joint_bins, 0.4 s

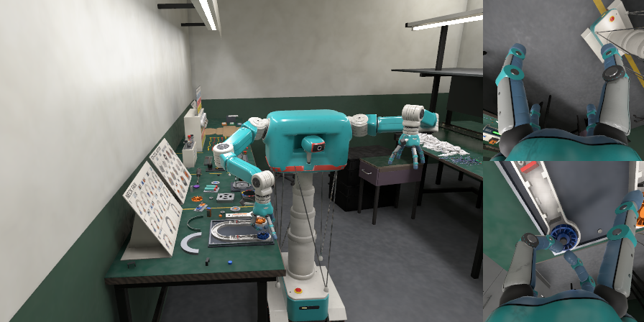R joints 66 48 -65 74 -101 84 105, 548 -291 852, 0 0 -100, -39 92 0, 7, tips 0 -10 111, 93 0 112, 0 11 111, -96 0 109. L joints 64 81 -39 114 -78 106 -40, 394 359 1072, 0 0 -100, 0 -100 0, 126, tips 0 73 123, 73 0 123, 0 -73 123, -73 0 123. Torso joints 440. Base. Camera 1738 -414 1516, -95 3 -30, 4 100 -2

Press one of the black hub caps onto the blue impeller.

126 126 127 126 126 125 128 0 128 133 129 128 128 128 128 124 128 128 128 128 128 128 128 128 128 128 128 255 128 128 128 128 128 128 128 128 128 128 128 128 128 128 128 128
